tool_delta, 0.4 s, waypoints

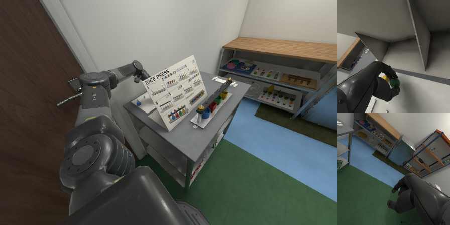R 569 197 -89, 0 100 0, 77 0 64, 12, tips 14 28 125, 15 66 126, 6 43 74, -10 41 66, -22 39 60. L -118 464 656, 0 100 0, -100 0 -5, 20, tips 15 -30 124, 23 -65 125, 6 -66 125, -10 -42 56, -22 -41 51. Base. Head 50 41. Camera 521, -5 70 71, 100 8 0

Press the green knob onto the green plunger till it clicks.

R500500500500500500500t500500500i500500500m500500500l501500499 L495474432501501482485t502479493i499510497m499510496r500499500l501501501 E499500
